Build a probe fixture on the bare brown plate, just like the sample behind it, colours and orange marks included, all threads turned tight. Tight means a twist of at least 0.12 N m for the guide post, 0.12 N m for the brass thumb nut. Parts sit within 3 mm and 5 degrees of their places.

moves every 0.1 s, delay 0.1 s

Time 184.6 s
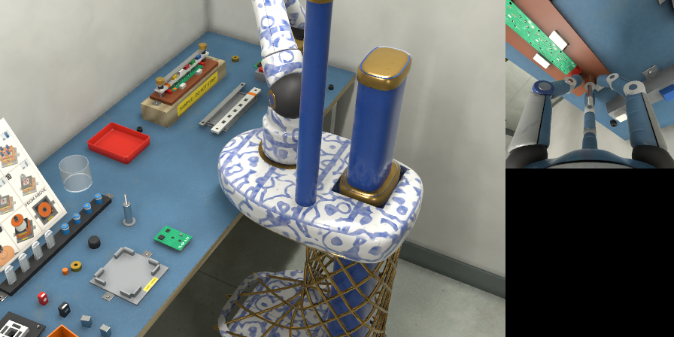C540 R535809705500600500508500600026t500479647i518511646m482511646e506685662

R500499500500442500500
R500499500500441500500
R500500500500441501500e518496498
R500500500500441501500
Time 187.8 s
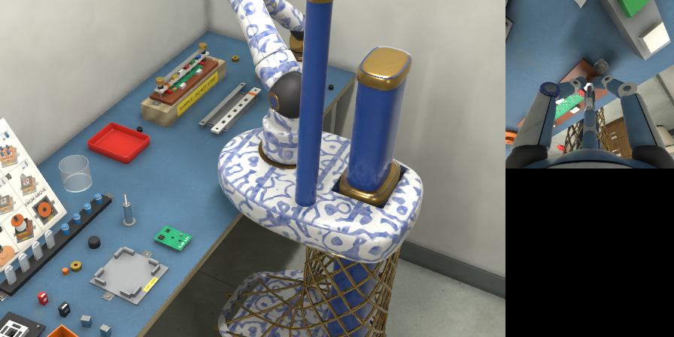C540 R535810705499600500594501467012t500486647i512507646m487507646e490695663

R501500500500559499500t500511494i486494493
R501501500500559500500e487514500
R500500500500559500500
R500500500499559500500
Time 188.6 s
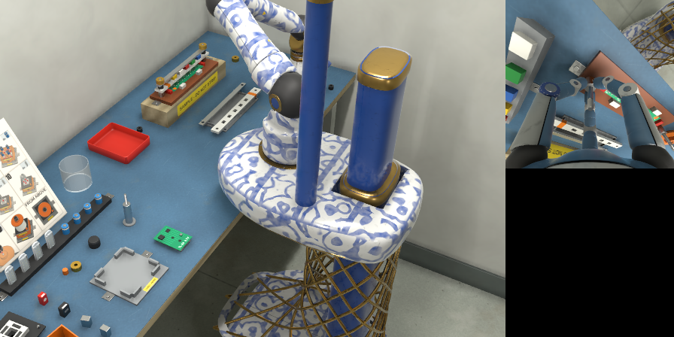C540 R535810705500600500451500413012t500487646i512508646m487508646e479707663

R500499500500513500500t500501500i499500500m500499500
R500498500500505500500t500499500i501500500m499500500
Rt500499500i501501500m499501500
Rt500498499i501501499m498501499
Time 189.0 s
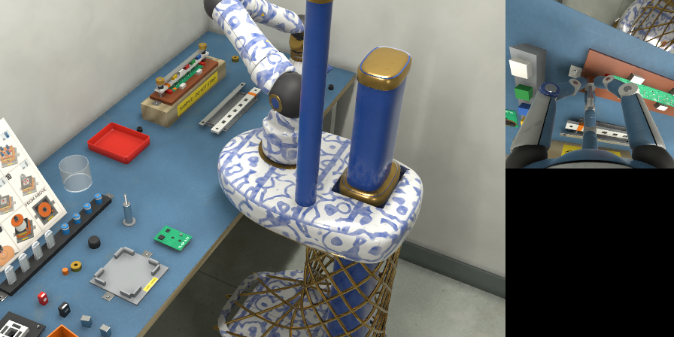C540 R535810705500600500436500423016t500485647i514508647m486509647e479707663

R500500500t500497499i502501499m498501499
Rt500495500i504502499m496502500
R500500500500498500500t500495501i504502500
R500500500500488500500
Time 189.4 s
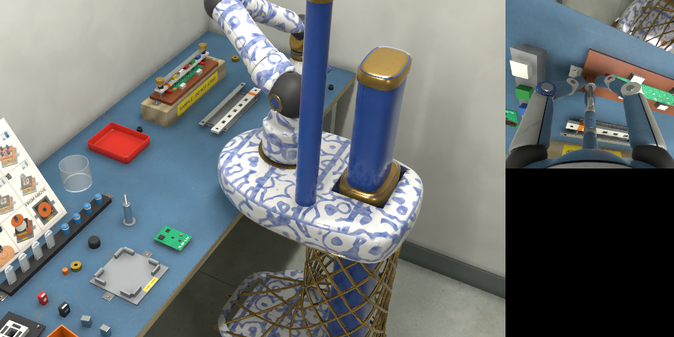C540 R535810705500600500436500423021t500482646i515509646m484510646e479707663

R500500500500475500500e502497500
R500500500500460500500
R500500500500448500500
R500499500500442500500e508489500
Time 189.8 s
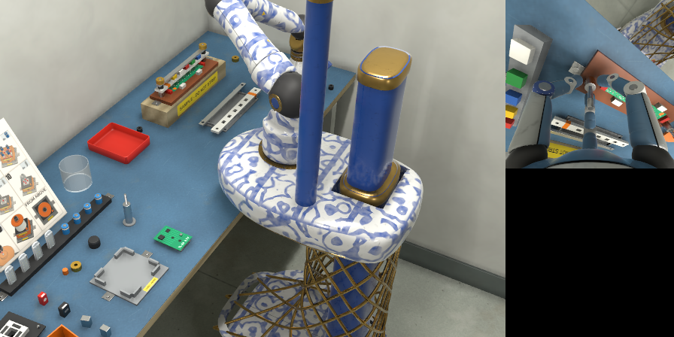C540 R535810705500600500475500403026t500479647i518511646m482511646e481704663

R500499500500440500500
R500499500500441501500
R500500500500441501500e512488500
R500500500501441501500
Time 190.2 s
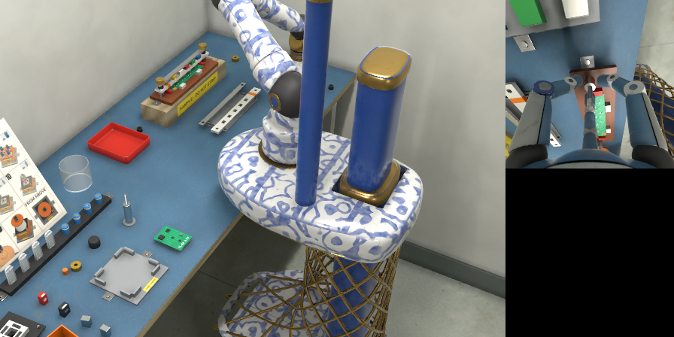C540 R535810705500600500558500419027t500479647i518511646m482511646e486699663

R499500499501441500500
R500499499500441500500
R500499500500442500500e514490500
R500499501500441501500
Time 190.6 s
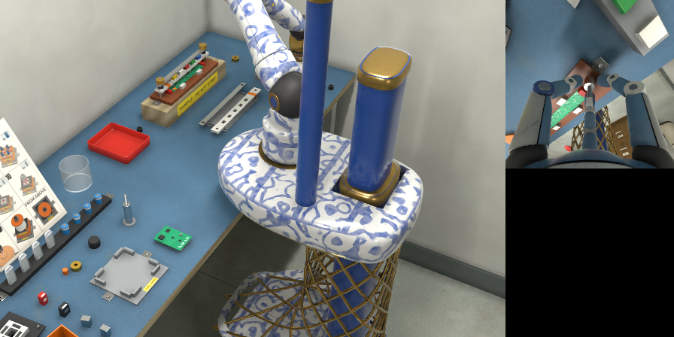C540 R535809705500600500600500491027t500479647i518511646m482511646e491693663

R501500500500441501500
R500500500500441500500
R500499500500442500500
R499499500500441501500e517490499
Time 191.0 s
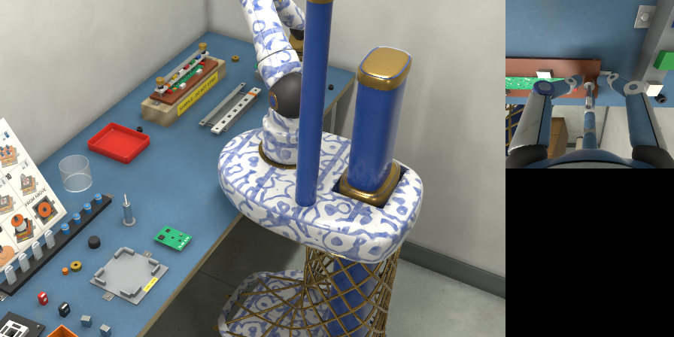C540 R535810705500600500571500570027t500479647i518511646m482511646e499688662

R500500500500441501500
R500500500500441500500
R500500499500441500500
R500499500500441501500
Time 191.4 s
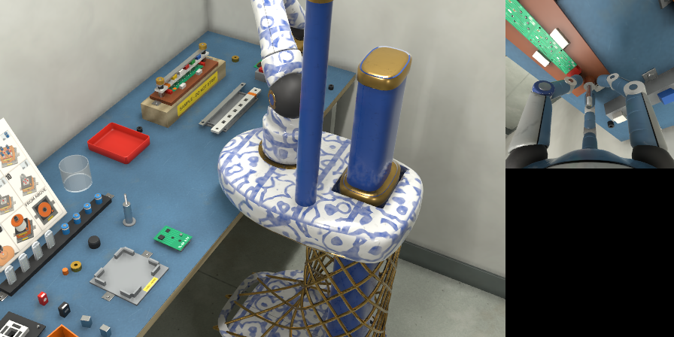C540 R535810705500600500492500600027t500479647i518511646m482511646e507684662

R500499500500441501500
R500499500500441500500
R500500500500441500500
R500500500500442501500e518496498
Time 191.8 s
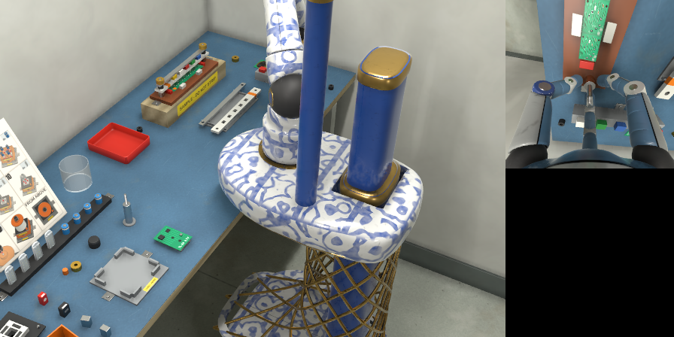C540 R535810705500600500419500559027t500479647i518511646m482511646e517681661

R500500500500443501500t500503500i498499500m502499500
R500500500500453500500t500505500i496497500m504498500
R500501500500467500500t500506500
R500501500500483500500t500505500i496497500m504497500
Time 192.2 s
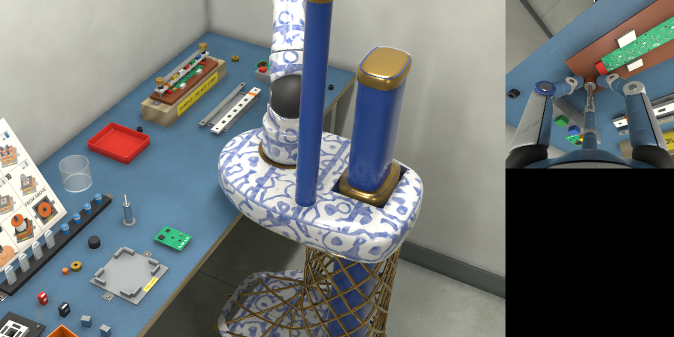C540 R535810705500600500401500488021t500482647i516510647m484510646e523680660

R500500500500496500500t500505500i496498500m504497500
R500500500500503500500t500501500i498499500m504497500
R499500500500507500500i500500499m502499500
R500500500500517500500t500505497i494497497m505497497
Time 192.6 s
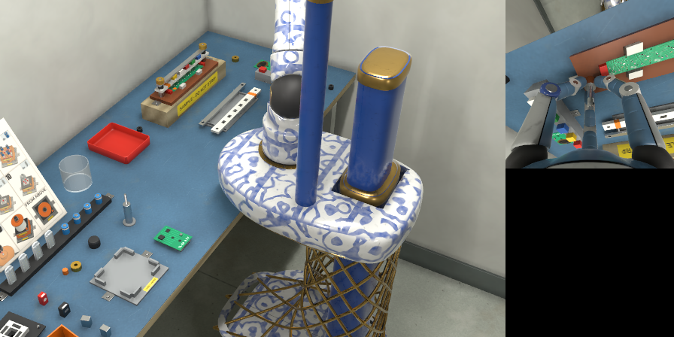C540 R535810705500600500402500482015t500485647i514508647m487508647e523680660

R500500500500530500500t500510495i489494494m509495494
R500500500500543500500t500510495i488494494m509494494
R499500500500553500500t500510495i488493494m510493494
R499500500500558500500t500511495i486493493m511493494
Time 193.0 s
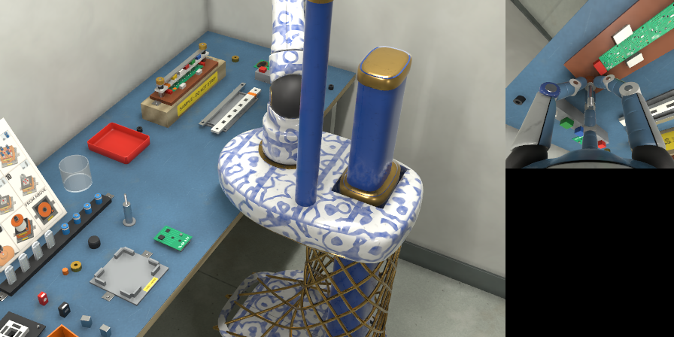C540 R536810705500600500405500531013t500486646i514507646m488507646e518681661

R500500500500559499500t500512495m511492494e476506502
R500500500500558499500
R499500500500559500500
R500500500500559500500t500512494m511493493
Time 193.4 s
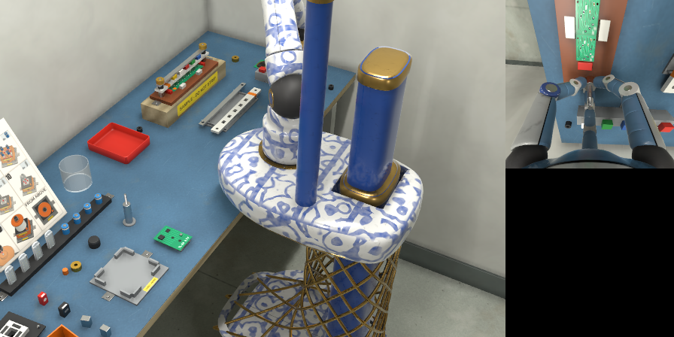C540 R535810705500600500461500592012t500486647i513507646m488507646e509684662

R500500501500558500500
R500500501500558499500e477512503
R500500501500559500500
R500501501500558500500
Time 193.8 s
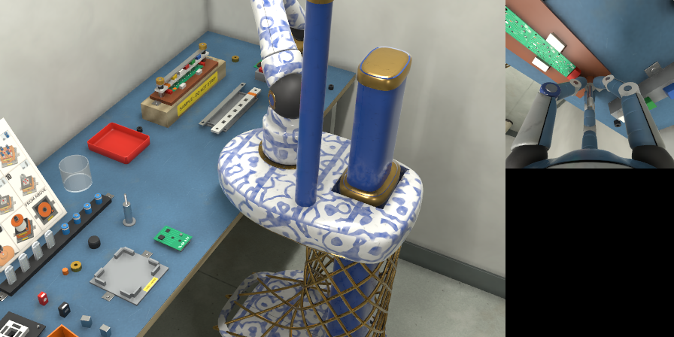C540 R535810705500600500545500589012t500486647i513507646m488507646e500688662

R500500501500558500500
R500500501499558499500
R501501501499558499500e480515501
R501500501500558499500i488492493m513493493
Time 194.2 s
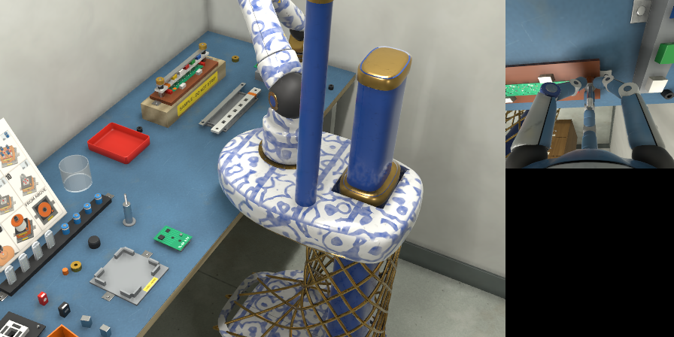C540 R535810705500600499597500524012t500486647i512508646m487507646e492693663

R501500500500558499500
R501501500500559499500
R501500500500559499500e485515501
R501500500500558500500
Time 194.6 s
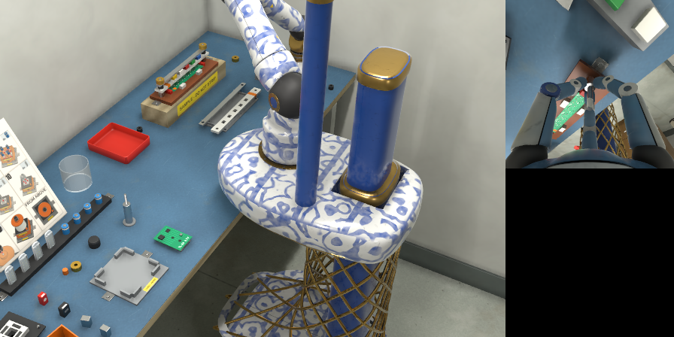C540 R535810705500600500582500442012t500487647i512507646m487507646e486699663

R501501500500558500500
R501500500500558500500
R501500500499559499500e489515501
R501501500499558499500
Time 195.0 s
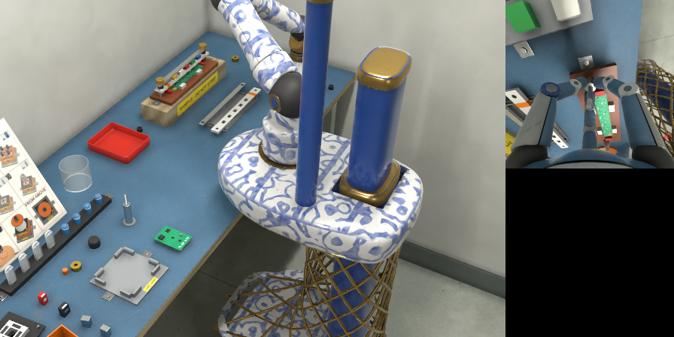C540 R535810705500600500510500400012t500487647i512508646m487507646e482704663

R501500500500557500500
R501500500500546500500e494510500
R501500500499532500500
R500500500500517500500
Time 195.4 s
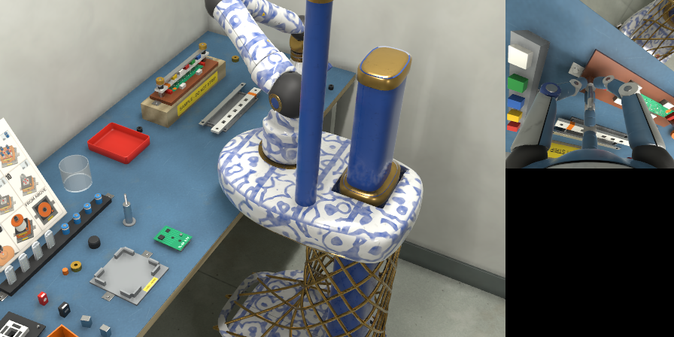C540 R535810705500600500445500416012t500487646i513508646m488508646e479707663

R501500500500506500500
Rt500508496i492493495m508494495
hold
R500500500500500500500t500506497i493494496m507495496
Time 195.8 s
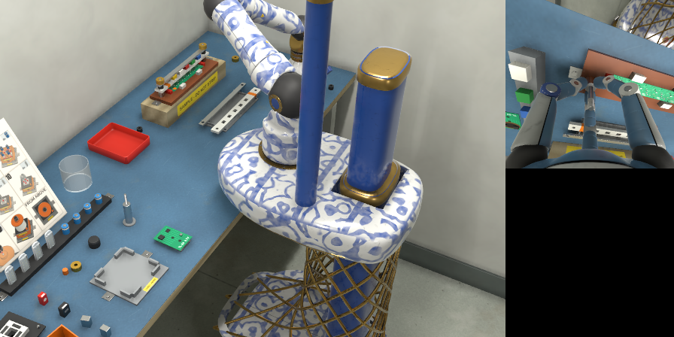C540 R535810705500600500433500426013t500487646i513508646m487508646e479708663

R500499500500502500500t500502499i497498499m503498499
R500499500500503500500t500499500i500501500m499500500
R501499500t500499500i501501500m499501500
Rt500498500i501501500m498501500
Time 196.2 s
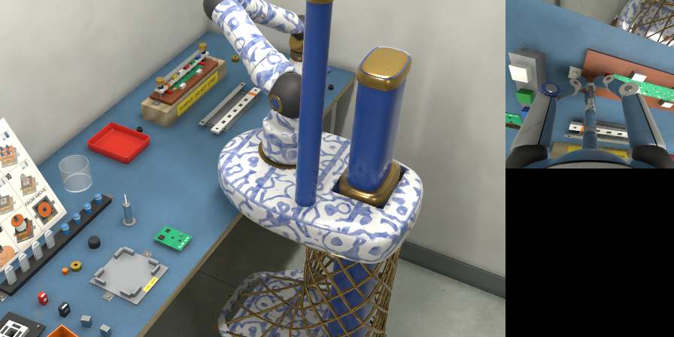C540 R535810705500600500431500428015t500486647i514509647m486509647e479708663

Rt500498500i502501500
Rt500494500i504502500m496502500
Rm496502500
R499499500500494500500t500496500
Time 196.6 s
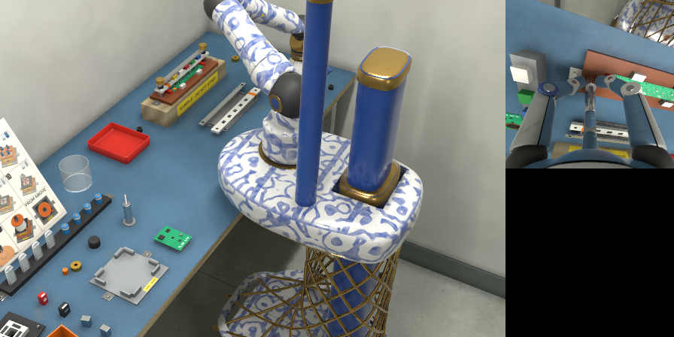C540 R536810705500600500431500428022t500482647i517510647m484510647e479708663

R499500500500482500500t500498500m499500500
R500500499500467500500
R501500499500452500500e505492500
R500500500500443500500
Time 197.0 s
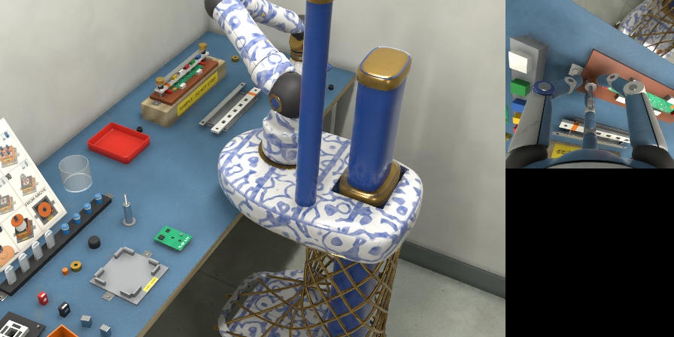C540 R535810705500600500460500408027t500479647i518511647m482511647e480705663

R500499500500441500500
R500499500500440501500e510488500
R500499500500440501500
R500500500501440501500
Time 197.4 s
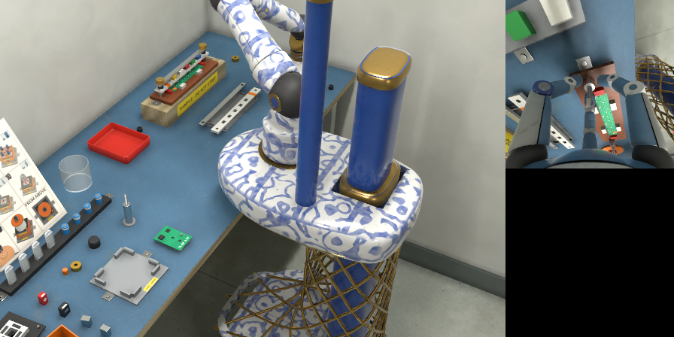C540 R535810705500600500534500406027t500479647i518511647m482511647e483702663

R500500500501440500500e512487499
R500500500500441500500
R499500500500440500500
R500499500500440501500
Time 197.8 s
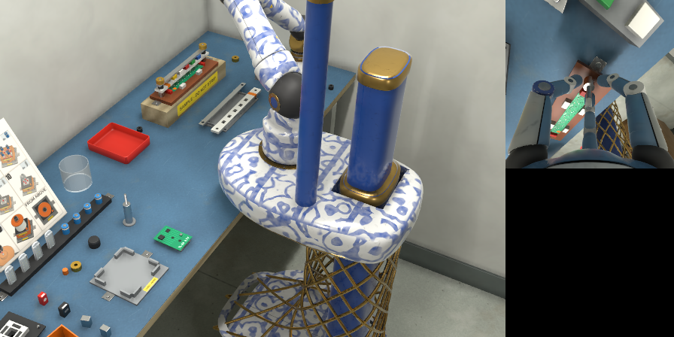C540 R535810705500600500594500465027t500479647i518511647m482511647e488696663

R500499500500440501500e515488499
R500499500500441500500
R500500500500441500500
R500500500500440501500
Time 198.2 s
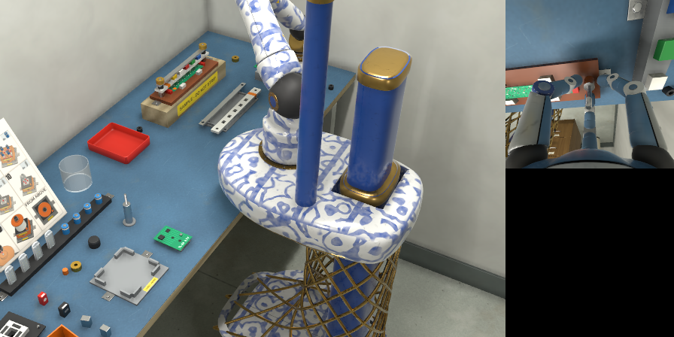C540 R535810705501600500581500559027t500479647i518511647m482511647e497690662

R500500500500440501500
R500499500500441501500e518490499
R500499500500441501500
R500500500500440500500
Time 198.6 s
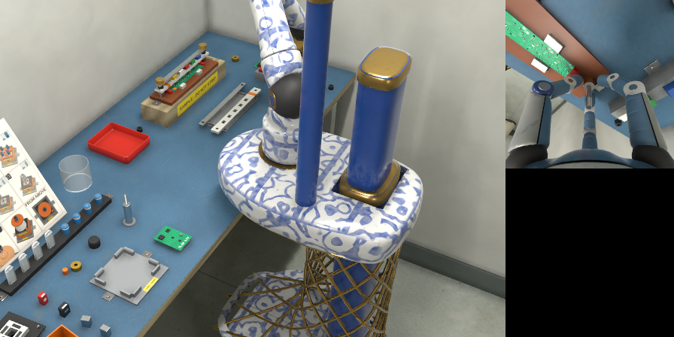C540 R535810705500600500506500600027t500479647i518511647m482511647e506685662

R500500500500440500500
R499499499500440501500
R500499500500441501500
R500500500500441500500
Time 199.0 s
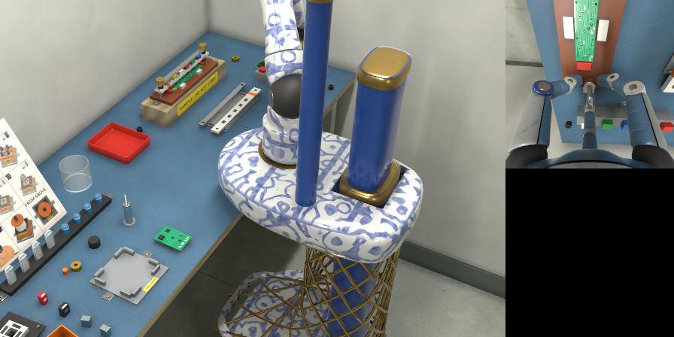C540 R535810705500600500427500568027t500479647i518511647m482511647e515682661

R500500500501441500500e517496498
R500500500500447501500t500505500i496497500m504497500
R500501500500459501500
R500501500500475500500t500505500i496497500m504497500
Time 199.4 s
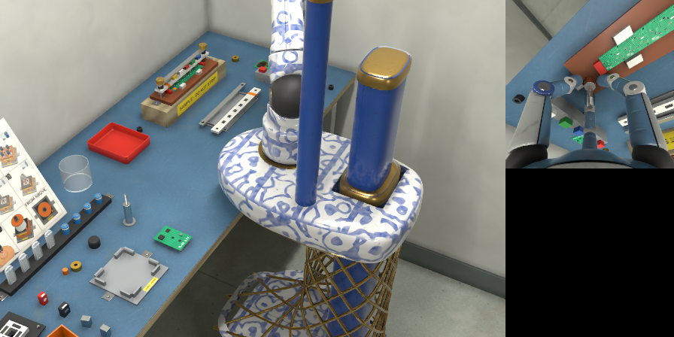C540 R535810705500600500400500494023t500481647i517510647m483510647e522681661

Rt500505500i495497500m505498500
R499500500500500500500t500505500i495497500m505498500
R500500500500504500500t500505500i499499500m505498500
R500500500500512500500t500504498i494497497m505497497
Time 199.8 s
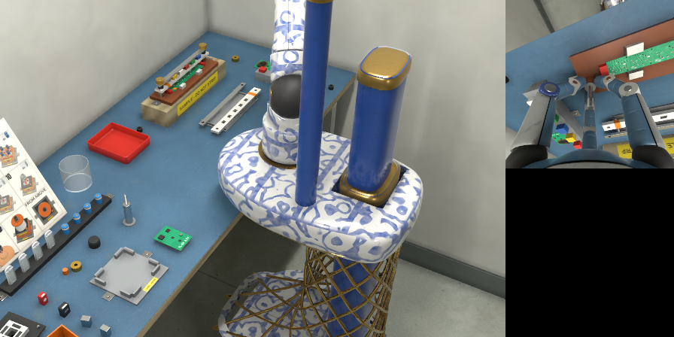C540 R535810705500600500402500481015t500485647i514508648m487507647e523680661

R500501500500523500500t500507495i489494493m510494493
R500501499500537500500t500509494i486493491m511492492
R500500500500549500500t500508495i488494493m509494494
R500500500500556500500t500509496i488494493m510494494
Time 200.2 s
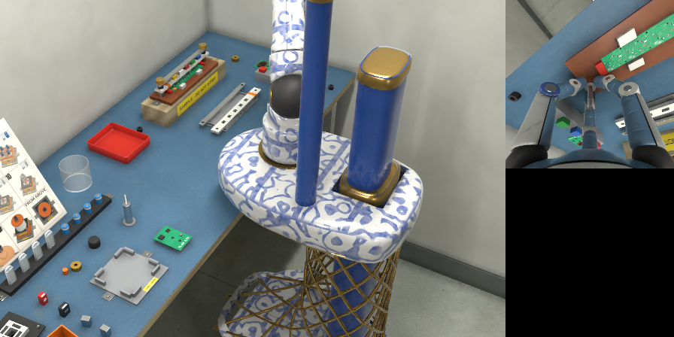C540 R535810705500600500402500522013t500486646i513507646m488507646e518681661

R500499500500558499500t500510495i487493493m512493493
R500499500499559499500i486493492e475507502
R499500500500558500500
R500500500500558500500
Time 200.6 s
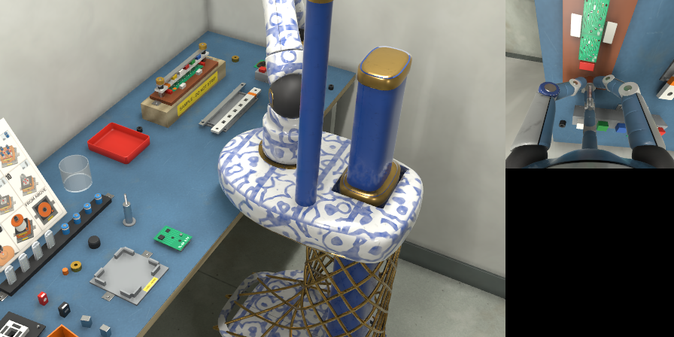C540 R535811705500600500452500588013t500486646i513507646m488507646e509684662

R500499500500558500500i486493493
R500500500500559500500e477511502
R500500500500559499500
R500500501499558499500
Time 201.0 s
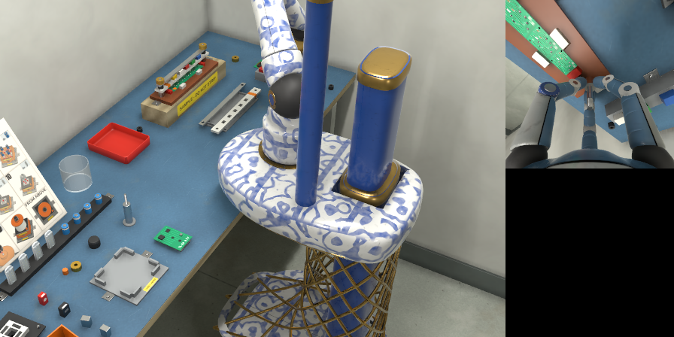C540 R535811705500600500526500597012t500486646i513507646m488506646e503687662

R500500501500559500500
R500500501500558500500
R500500500500558499500
R500500500500558499500
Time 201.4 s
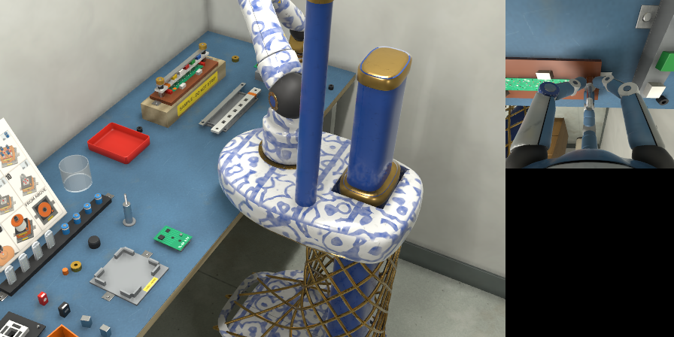C540 R535811705499600500594501534012t500486646i512507646m487506646e493693663

R501500500500559499500e483514501
R501500501500559500500
R500500501500558500500
R501500500500558500500e486514500
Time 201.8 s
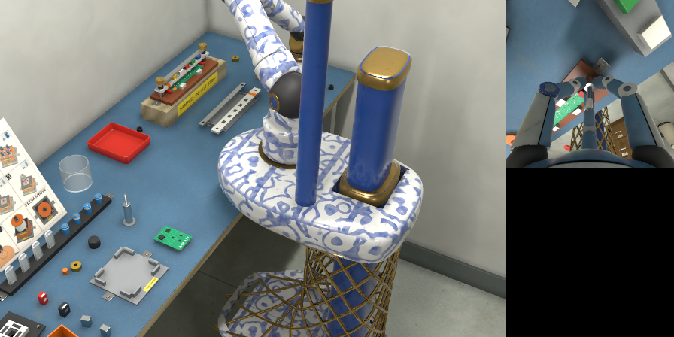C540 R535811705500600500587500451013t500486646i512507646m487506646e487698663

R501500500499559499500
R501500500499559499500
R501500500500558500500
R501500500500558500500e490512500
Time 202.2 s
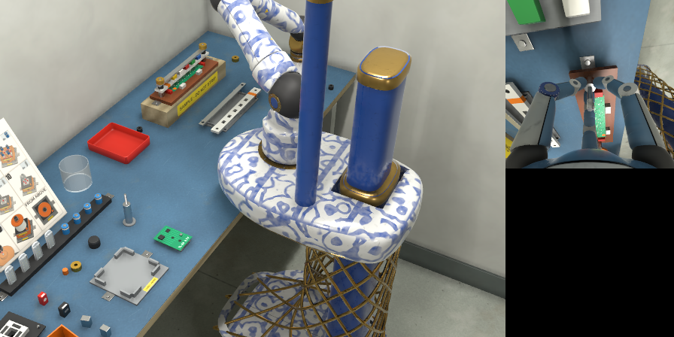C540 R535811705500600500520500402013t500486646i512507646m487507646e482704663

R501500500500559499500
R501500500499552499500
R501500500499540500500
R501500500500524500500
